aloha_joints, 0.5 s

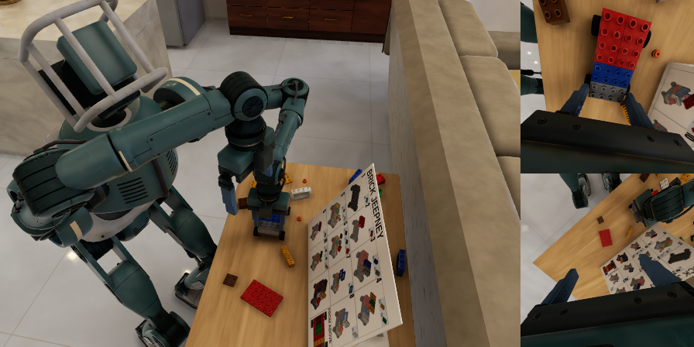R joints 137 6 -105 71 -43 97 -118, 416 15 402, 0 0 -100, 0 100 0, 110. L joints 84 53 -96 127 80 -83 7, 347 180 63, 0 -1 -100, 93 37 0, 65. Torso joints 279. Base. Camera 723 -373 929, -42 58 -70, 83 56 -3
[1.459, 0.922, -1.680, 2.222, 1.395, -1.448, 0.118, 0.59, 2.388, 0.098, -1.837, 1.242, -0.754, 1.700, -2.056, 1.00, 0.279, 0.000, 0.000, 0.000]

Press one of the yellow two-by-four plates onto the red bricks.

[1.480, 0.951, -1.662, 2.240, 1.427, -1.469, 0.111, 0.36, 2.388, 0.098, -1.837, 1.243, -0.754, 1.699, -2.056, 1.00, 0.279, 0.000, 0.000, 0.000]
